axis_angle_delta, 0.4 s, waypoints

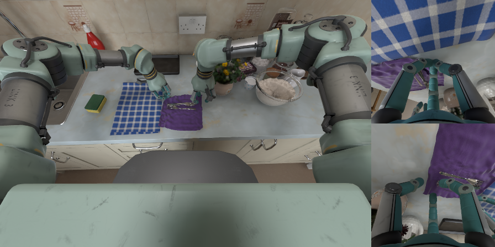R 518 -70 985, 5 0 -100, 31 95 2, 34, tips 0 -30 147, 20 11 147, -20 11 147. L 581 102 934, 6 -30 -95, 95 32 -4, 0, tips 0 5 148, 7 -4 147, -6 -2 148. Base. Head 0 60. Camera 95 0 1486, 50 0 -87, 0 -100 0

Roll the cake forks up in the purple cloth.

right position: 1.2 -0.1 -0.4; rotation: 0.07 -0.06 -1.00 11.9; gripper: 1.7; thumb: 0.0 0.8 -0.1; index: -0.7 -0.4 -0.2; middle: 0.7 -0.4 -0.2
left position: 0.0 0.1 0.0; rotation: 0.87 -0.12 -0.47 1.7; gripper: 5.7; thumb: 0.0 -3.5 -2.9; index: -3.9 2.4 -4.1; middle: 4.2 2.3 -4.6
base: 0.0 0.0 0.0
